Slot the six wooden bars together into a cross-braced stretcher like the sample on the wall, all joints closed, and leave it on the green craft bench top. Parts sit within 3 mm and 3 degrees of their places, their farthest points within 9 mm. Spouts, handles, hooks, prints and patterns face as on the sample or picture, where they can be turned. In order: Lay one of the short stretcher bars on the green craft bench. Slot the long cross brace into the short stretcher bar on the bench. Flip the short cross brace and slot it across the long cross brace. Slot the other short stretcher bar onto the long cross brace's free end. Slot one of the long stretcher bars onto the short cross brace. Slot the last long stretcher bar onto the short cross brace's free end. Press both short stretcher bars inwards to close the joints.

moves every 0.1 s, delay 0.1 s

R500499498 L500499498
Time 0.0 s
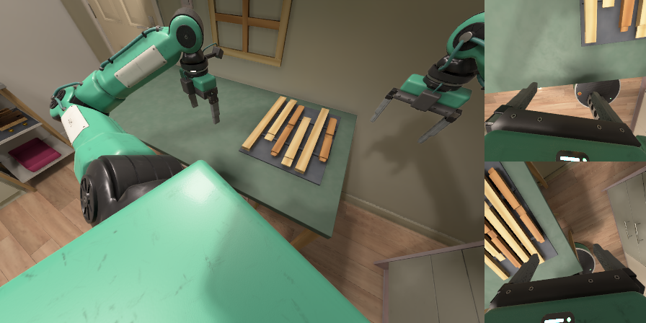C551 R609577338500600500568500427110e625543248 L470582365500600500568500427110e389567349 E547552

B500502501
B501507502
B501514504
B502522506
B503529508
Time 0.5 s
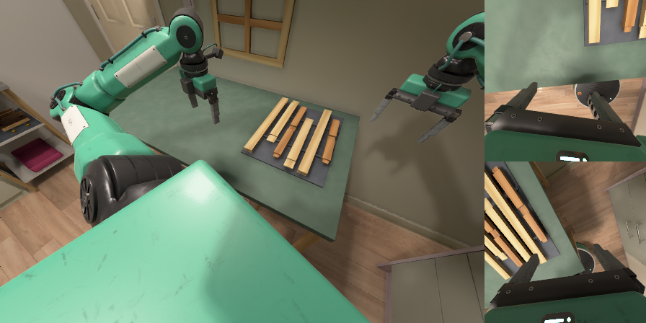C551 R609577338500600500568501427110e624543249 L470581365500600500568500427110e388567350 E546552

B503536510
B503542511
L499499499 B504547513
B504552515
B504557516
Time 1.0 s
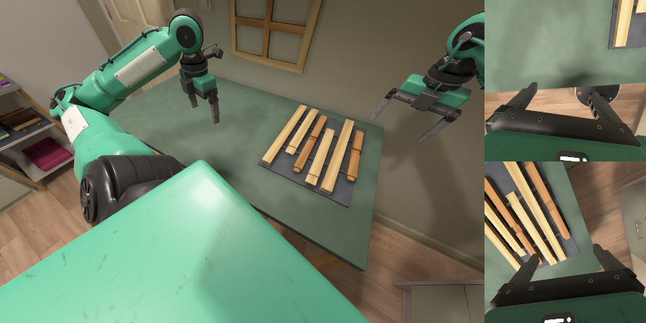C551 R609577338500600500568500427110e624543248 L470582365500600500568500427110e388567349 E547552

B505561517
B505565518
B505567519
B505569519
B506570520
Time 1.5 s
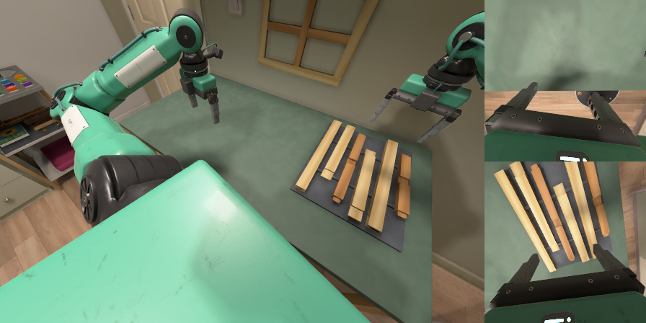C551 R609577338500600500568500427110e625543248 L470582365500600500568500427110e389567349 E547552

B506570520
B506569519
B505569519
B505567519
B505564518
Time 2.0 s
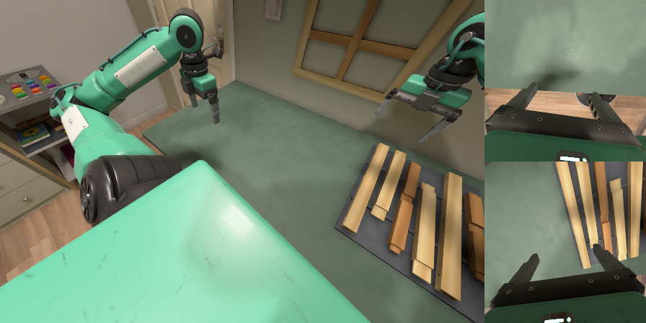C551 R609577338500600500568500427110e625543248 L470582364500600500568500427110e389567349 E547552

B505560517
B504556516
B504552514
B504546512
B503540511
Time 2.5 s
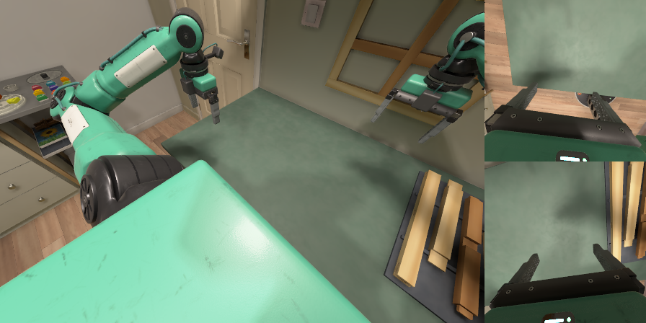C551 R609577338500600500568500427110e627543245 L471582364500600500568500427110e391567347 E547552

B503534510
B503528508
B502521506
B501513504
B500506502
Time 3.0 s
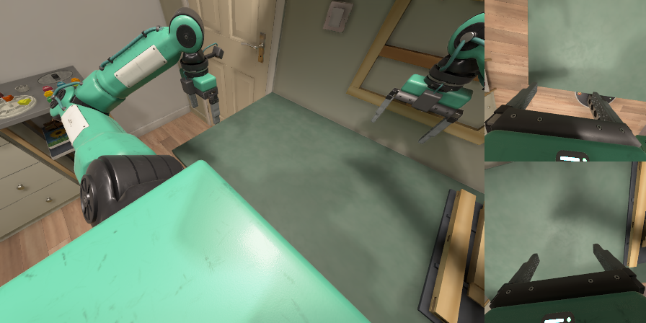C552 R610577337500600500568500427110e626543247 L471582364500600500568500427110e389566349 E547552

hold
hold
hold
hold
hold
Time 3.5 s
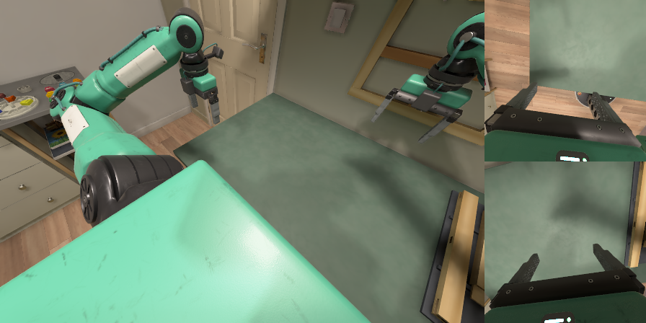C551 R609577338500600500568500427110e625543248 L470582365500600500568500427110e389567349 E547552

hold
hold
hold
E487500
E461501
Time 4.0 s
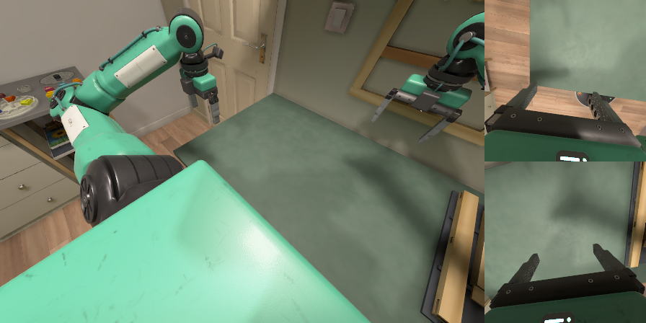C551 R608577339500600500569500428110e625543249 L469582364500600500569500427110e388567348 E546552

E427501
E395501
E373502
E364502
E369502
